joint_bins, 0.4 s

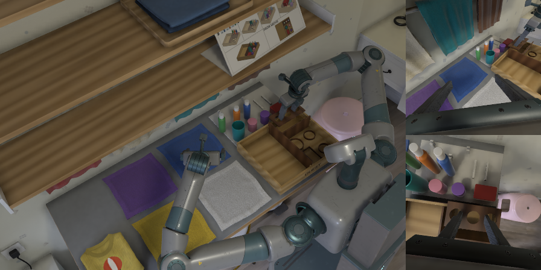R joints 113 49 -91 125 -81 93 -98, 517 -227 91, 21 -2 -98, -11 -99 0, 62. L joints 105 69 -67 126 -77 72 -161, 532 244 230, 51 -50 -70, -70 -71 0, 128. Torso joints 548. Base. Camera -301 830 1588, 52 -36 -78, -65 -75 -8

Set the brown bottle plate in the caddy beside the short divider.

125 129 128 139 125 126 138 111 128 128 128 128 128 128 128 255 128 128 128 128
